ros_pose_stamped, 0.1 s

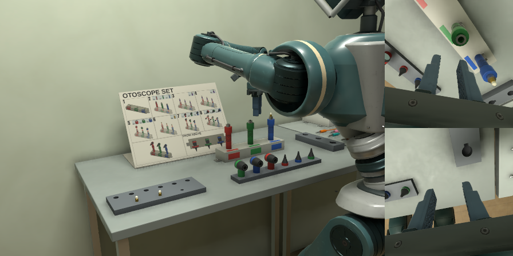R 337 -227 954, 0 0 -100, 1 -100 0, 40. L 466 16 973, 1 -1 -100, 62 -79 1, 26. Base. Camera -587 796 1248, 87 -42 -24, -44 -89 -5
right_pose: {position: {x: 0.3373, y: -0.2271, z: 0.9536}, orientation: {x: 1.000, y: 0.003, z: -0.002, w: 0.002}}
right_gripper: {position: 0.0399}
left_pose: {position: {x: 0.4661, y: 0.0158, z: 0.9728}, orientation: {x: 0.945, y: 0.326, z: 0.006, w: 0.005}}
left_gripper: {position: 0.0256}
base: {forward: 0.0000, left: 0.0000, turn_left: 0.000}

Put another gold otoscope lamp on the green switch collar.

right_pose: {position: {x: 0.3374, y: -0.2270, z: 0.9536}, orientation: {x: 1.000, y: 0.003, z: -0.002, w: 0.003}}
left_pose: {position: {x: 0.4480, y: 0.0664, z: 0.9618}, orientation: {x: 0.945, y: 0.326, z: 0.004, w: 0.003}}
